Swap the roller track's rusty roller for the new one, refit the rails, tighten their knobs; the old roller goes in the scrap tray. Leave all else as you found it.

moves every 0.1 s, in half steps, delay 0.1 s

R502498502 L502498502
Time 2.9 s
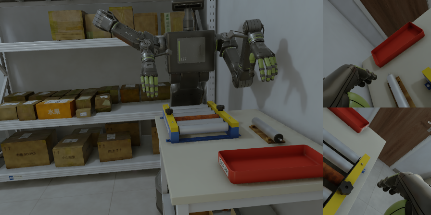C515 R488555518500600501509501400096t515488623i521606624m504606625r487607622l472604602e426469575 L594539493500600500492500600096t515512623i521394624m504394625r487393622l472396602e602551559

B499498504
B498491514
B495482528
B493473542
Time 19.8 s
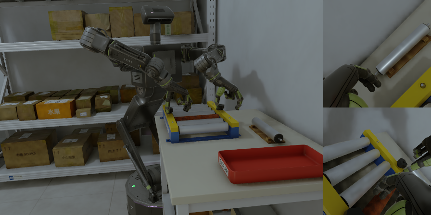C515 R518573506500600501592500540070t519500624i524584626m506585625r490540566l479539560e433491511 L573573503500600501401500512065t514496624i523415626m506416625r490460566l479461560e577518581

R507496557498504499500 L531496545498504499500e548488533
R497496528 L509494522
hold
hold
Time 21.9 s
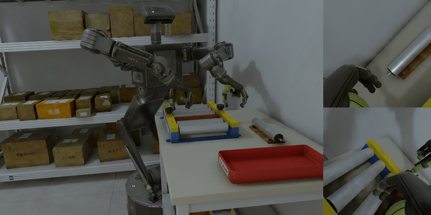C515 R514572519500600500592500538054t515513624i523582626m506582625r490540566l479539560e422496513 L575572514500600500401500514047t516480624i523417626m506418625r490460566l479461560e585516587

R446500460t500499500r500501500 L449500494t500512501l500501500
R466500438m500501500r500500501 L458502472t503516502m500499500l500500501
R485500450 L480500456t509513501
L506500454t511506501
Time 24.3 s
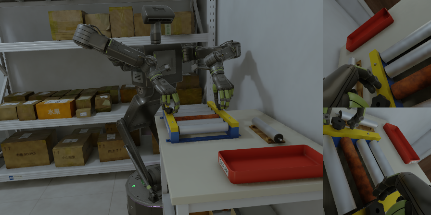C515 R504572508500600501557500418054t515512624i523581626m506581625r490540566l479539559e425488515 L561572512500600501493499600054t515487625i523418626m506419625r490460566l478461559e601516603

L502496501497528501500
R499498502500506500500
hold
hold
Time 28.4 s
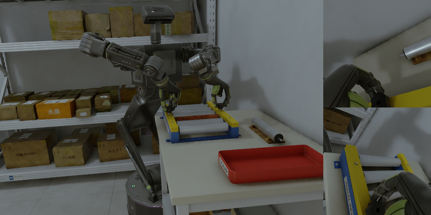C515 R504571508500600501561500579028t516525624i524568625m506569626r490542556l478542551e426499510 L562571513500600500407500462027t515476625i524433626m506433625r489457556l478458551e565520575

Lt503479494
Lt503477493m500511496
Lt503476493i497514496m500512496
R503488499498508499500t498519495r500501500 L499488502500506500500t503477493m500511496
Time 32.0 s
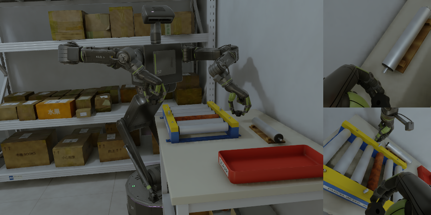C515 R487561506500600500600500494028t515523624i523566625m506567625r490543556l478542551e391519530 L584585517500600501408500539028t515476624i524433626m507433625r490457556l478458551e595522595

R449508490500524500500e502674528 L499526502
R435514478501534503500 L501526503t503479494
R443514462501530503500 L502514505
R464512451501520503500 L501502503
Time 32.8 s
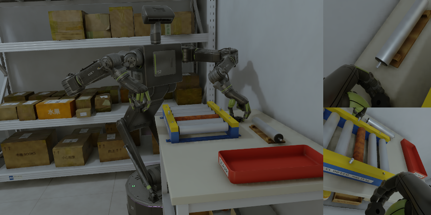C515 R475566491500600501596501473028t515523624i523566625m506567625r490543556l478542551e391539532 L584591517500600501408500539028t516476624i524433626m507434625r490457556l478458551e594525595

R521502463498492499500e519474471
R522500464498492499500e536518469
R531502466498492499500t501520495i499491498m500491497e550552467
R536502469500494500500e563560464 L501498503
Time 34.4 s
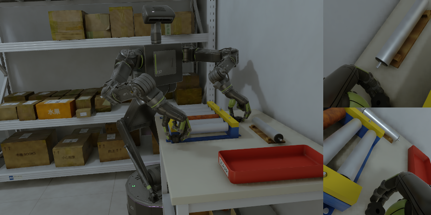C515 R510584453500600501600500501028t515524624i524566626m506567625r490543556l478542551e444551509 L584590517500600500408500539028t516476624i523433626m506434625r490457556l478458551e595525595

R500496504
hold
hold
hold
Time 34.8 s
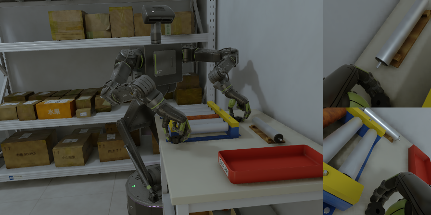C515 R510584453500600500600500501028t515524624i524566626m506567625r490543556l478542551e444551509 L584590517500600500408500539028t516476624i523433626m506434625r490457556l478458551e595525595

hold
R499496502
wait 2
R500498504
R505508507500498500500
R511520510500496500500 Lt500479495
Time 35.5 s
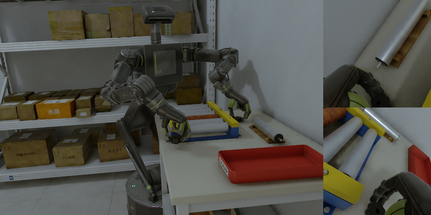C515 R510585453500600500600500501028t515524624i524566626m506567625r490543556l478542551e444552509 L584590517500600500408500539028t516476624i523433626m506434625r490457556l478458551e595525595

R509526509
R502522505
R500510504
hold
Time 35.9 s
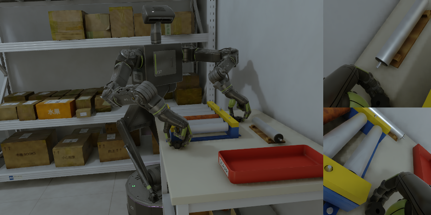C515 R511590454500600500600500503028t515524624i524566626m506567625r490543556l478542551e444554510 L584590517500600500408500539028t514477625i523434625m506434625r490457556l478458551e595525595

hold
hold
Rt500510498i499495499m500495499 L501496503t501489498i499506499m500505499
R501496503t500501500i500499500m500499500 Lt501500500i500501500m500501500
Rt500498500i500502500m500502500 Lt500502500i500498500m500498500
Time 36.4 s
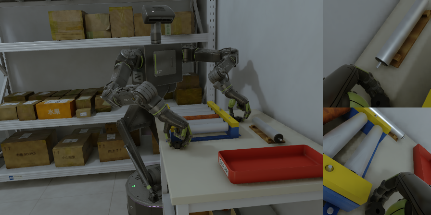C515 R511590454500600500600500503029t515523624i524566626m506568625r490543556l478542551e444554510 L584590517500600501408500539029t514477625i523433626m506433625r490457556l478458551e595525595

R499490502t500496500i500504500m500504500 L499492502t500504500i500496500m500496500
R499462502499498502500t500492500i500512500m500509500r500499502l500499501 L499466502500494500500t500508500i500489500m500489500r500501502l500501501
R500430504m500509500r500498504l501497503 L498438504500486500500m500490500r500500504l500500503
R500408513500496500500t500497500i500506500m500505500r500499503l500499504 L496416504499480502500t500503500i500494500m500494500r500501504l500501504
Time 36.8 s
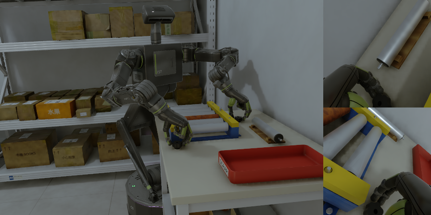C515 R511585454500600500600500504042t515517624i524574626m506574626r490542557l478541551e445551509 L584586517500600500407500536043t514483625i523426626m506426626r490457557l478459552e594522594

R498402526r500499506l500499503 L488408501499476502500r501503504e481454484
R495430558500496500500l500501504 L462430496500470500500r500503504l501502505
R490466591t500501500r500499505l501499504 L431460490500468500500r500501504l501502503
R485490609r500500502l501499504 L415486486500466500500t501499500r500499503l501501503
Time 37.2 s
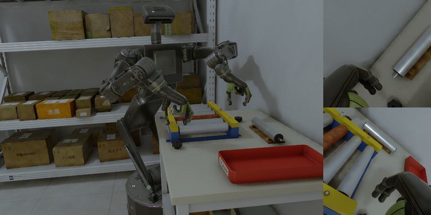C515 R510568463500600499600500506047t515516624i524578626m506577626r490541563l478540556e438550509 L579570516500600500401500517047t514485625i523422626m506422625r490460563l478460557e587515588

R487496614501498498500r500500502e431522526 L417502487500468500500r500500502
R489500615 L438520494500476500500r500500502l500500501
R490498614 L465534498500484500500
R491498616503498499500 L488544501500488500500
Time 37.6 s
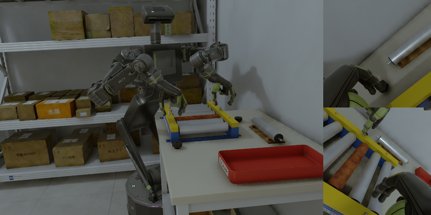C515 R506568486500600499600500507046t515516624i524578626m506577626r490540566l479539559e423553515 L563572513500600500400500496047t515484625i523422626m506422625r490460566l478461559e574519579

R491502607 L497544501500492500500
R491518585502496501500 L499526502
R494534557
R496546530502496501500 L501498503
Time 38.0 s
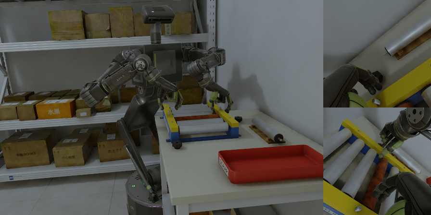C515 R504570506500600499600500509046t515516624i524578626m506577626r490540566l479539559e415555520 L562579513500600500400500491047t515484625i523422626m506422625r490460566l478461559e572523578

R499546511500494500500
R501528503500496500500
hold
R501498503
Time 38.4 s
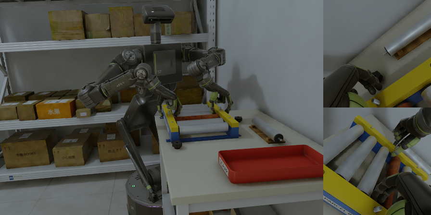C515 R504578508500600500599500512046t515516624i524578626m506577626r490540566l479539559e414557522 L562579513500600500400500491047t515484625i523422626m506422625r490460566l478461559e572523578

hold
Rt500506500i500492500m500494500 Lt500493500i500507500m500506500
R501500503t500512500i500486500m500488500 L501500503t500487500i500513500m500512500
Rt500512500i500486500m500488500 L503500504t500487500i500513500m500512500
R503500504t500511500i500492500m500489500 Lt500494499i500504499m500506499
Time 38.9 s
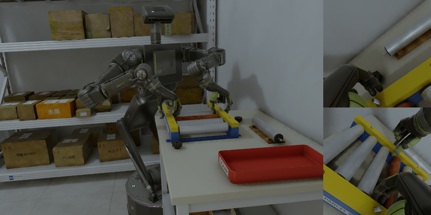C515 R504579509500600500599500512030t515524625i524568626m506569626r490540566l479539559e414557522 L562580513500600500400500491030t515475625i523431626m507431626r490460566l478461559e573523578

Rt500501500i500499499m500497500 Lt500493498i500504499m500502499r500500499
Rt501507498i499494498m500497498r500500499 Lt501486496i499507498m500505498r500500497l501499498
R500500504t502515495i499491497m500495496r500500497l500500498 L501496503t502480494i499511497m499508497
Rt502518494i499489497m500493496l501500497 Lm499509497r500500497l501499497
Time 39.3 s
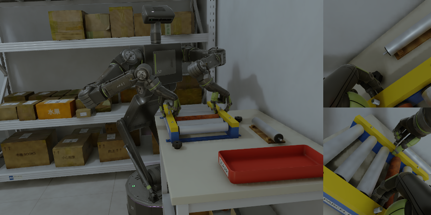C515 R504579509500600500599500512024t515526625i524565626m506565626r490540565l479539559e414557522 L562580513500600500400500491024t515472624i524434626m507433625r490460564l479461558e573523579

R501494503t501514496i499491498m500494498r500500497 L501492503t502480494i499512497m499510497r500500497
R500474504t501515496i499490497r500500497l501501497 L501474503l500500498e499482497
R500452504t501517495i498489497m499493497r500500497e504492493 L500454504m500509497r500500497l500500498e498470499
R503440499500502500500t502519495m499492497r500500497l500500498e513488482 L499444506l500500498e500468500
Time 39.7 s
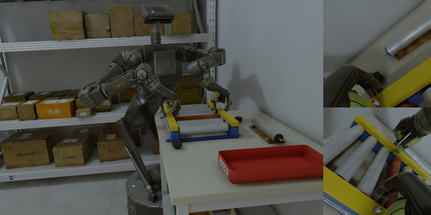C515 R504576509500600500599500512023t515527624i524565626m506565625r490540561l479539556e415556521 L562576513500600500400500491023t515472624i524435626m506434625r490460561l479460555e573520579

R504444491500504500500i498488497r500500497l500500498 L498446513
R509462464500514500500t502517495i499489497l500500498 L494458539r500499497l500499498
R515482438500528500500t502519494r500501498l500501498 L486472567e539474524
R520496420500536500500 L481486587e541460530
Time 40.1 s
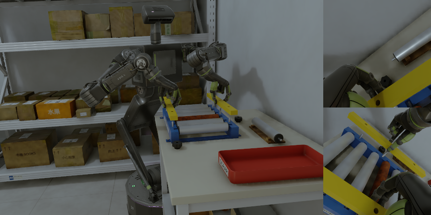C515 R506567503500600500600500504023t515527624i524564626m506565625r491540558l479540553e420554517 L561567518500600500400500491023t515472624i524435626m507434625r490459558l478459553e578514582

R522498412498536499500i498489496r499501498l500501499 L478488597r500499499l500499498e538444535
R521498410498538499500r499501499l500501499 L477490603e529428537
R521498410498538499500 L476490605e518422536
R521500410498538499500 L476492605r499499499e509420536
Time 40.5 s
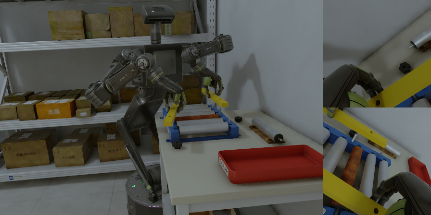C515 R511567484500600501597500476023t515527624i524564626m506565625r490541557l478541552e428554514 L557565539501600500400501492023t515472624i524435626m507434625r490458557l478458551e585500590

R523498411497538501500r500502499l500501499 L476492605e497414537
R522498412497538501500 L478492605e494428535
R522498412498538499500 L478492601e503456529
R521498410498538499500 L481492587e503470521
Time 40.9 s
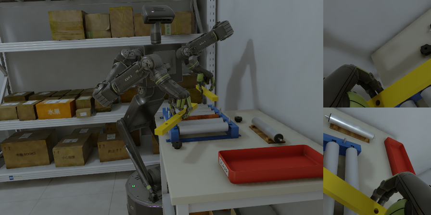C515 R515568464500600501587501450023t515527624i524564626m506565625r490543556l478542551e439552510 L552564561501600500400501491023t515472624i524435626m507434625r490458556l478458551e585486597

R523498411497538501500 L485494566501500503500e490462520
R523500411497538501500 L492496538e489470512
R521506414496538500500 Le494488504
R516532432496530500500
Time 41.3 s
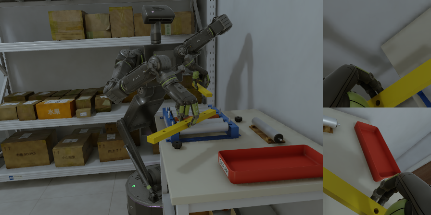C515 R520568444500600501569501428023t515527624i524564626m506565625r490543556l478542551e453546507 L550563572500600500400500491023t515472624i524435626m507434625r490458556l478458551e584480600

R511562456497518501500
R505578478498510499500
R500582496
R498566504
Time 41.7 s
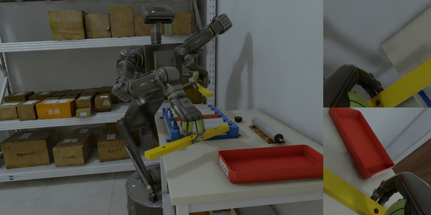C515 R523582435500600501559501420023t515527624i524564626m506565625r490543556l478542551e457550509 L550563572500600500400500491023t515472624i524435626m507434625r490458556l478458551e583480600

R500542504
R501518503
hold
hold
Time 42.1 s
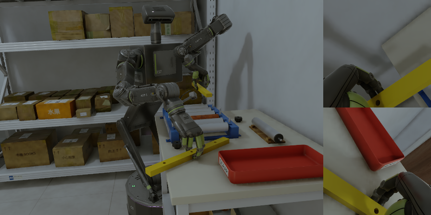C515 R523591435500600500559500420023t514527624i524564625m506565625r490543556l478542551e457553510 L550563572500600500400500491023t515472624i524435626m507434625r490458556l478458551e584480600

hold
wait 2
L498498504
hold
hold
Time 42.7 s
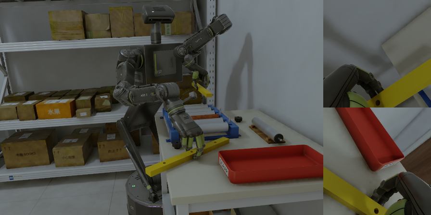C515 R523591435500600500559500420023t514527624i524564625m506565625r490543556l478542551e457553510 L549563572500600500400500491023t515472624i524435626m507434625r490458556l478458551e583480600

hold
Rt502510498i499494499m500496499 L504494509
Rt501500500i500499500m500499500 L508492515
Rt500498500i500502500m500502500 L510488521
R500492504t500496500i500504500m500504500 L512488524
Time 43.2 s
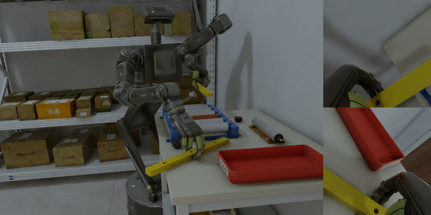C515 R523591435500600500559500420026t515525624i524565626m506566625r490543556l478542551e457553510 L551562574500600500400500491023t515472624i524435626m507434625r490458556l478458551e585479602

R500464504498506499500t500491500i500513500m500511500r500499502l500499501 L514486525
R501428503496512498500t500486500i500516499m500515500r500498505l501497503 L515484528e505478530
R500404509496516498500t500490500i500512499m500511500r500499504l500498504 L513486527t503480493i498511496r500499500e498470530
R504398522496518498500r500497504l501498506 L511488523e498476526
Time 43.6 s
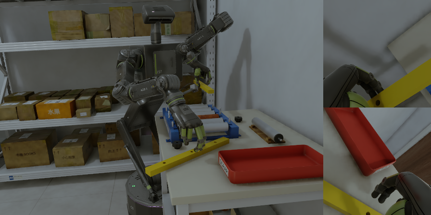C515 R523578436501600499553498415052t514513624i524581625m506580625r490542560l478540553e456550509 L554559580500600500400500491023t515472624i524435626m507434625r490457556l478458551e586475608

R511422555496518498500i499501500r500498504 L509490518
R518456589498516499500l501500504 L508492515
R521484609498512499500r500500502l500500502 L504494509
R521494614498510499500r500500502l500500502e486528511
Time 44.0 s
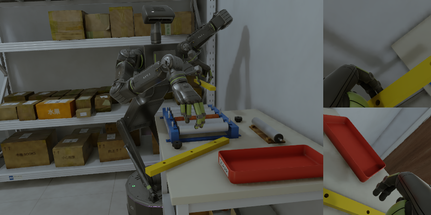C515 R526567452502600496543495410055t514512624i523582625m506581625r490540564l479539558e453552509 L555558582500600500400500491023t516472624i524435625m507434625r490457556l478458551e587473611

R520498615500510500500r500500502e495524511
R520500615500510500500
R523500615500510500500
R524500617500510500500 L501498503
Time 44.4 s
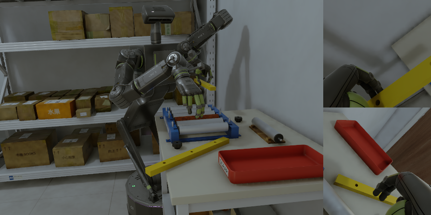C515 R529567476502600494535494407055t514512624i523582625m506581625r490540566l478539560e453558512 L555558582500600500400500491023t516472624i524435625m507434625r490457556l478458551e587473611

R523498615500510500500
R521502614500510500500e541514512
R521510600498514499500e527478491
R518518581498518499500e511428465
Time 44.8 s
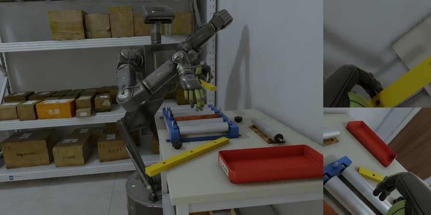C515 R534567499503600492526491404055t514512624i523582625m506581625r490540566l478539560e460559513 L555558582500600500400500491023t516472624i524435625m507434625r490457556l478458551e587473611

R509530549498522499500e506422465
R500536518497524501500e507450481
R500524504500516500500e506476492
R501508503
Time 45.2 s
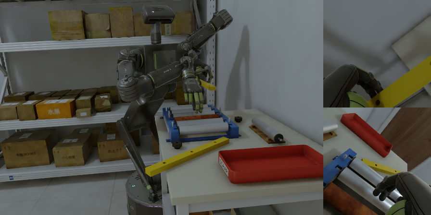C515 R535574505502599489511489401055t514512624i523582625m506581625r490540566l478539560e462547508 L555558582500600500400500491023t516472624i524435625m507434625r490457556l478458551e587473611

hold
hold
R497514496t501504500i500497500m500496500e492496498
R497532492t501505500i500495500m500495500e487490495
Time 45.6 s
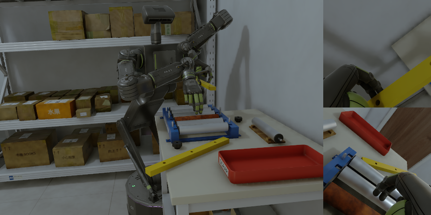C515 R535575505501599490511490401053t515512624i523581625m506580625r490540566l478539560e461547508 L555558582500600500400500491023t516472624i524435625m507434625r490457556l478458551e587473611

R496538494t500505500m500495500e487498498
R498536499t500504500i500495500m500495500e494510504
R498528504t500504500i500496500m500495500
R501518503t500504500i500496500m500495500
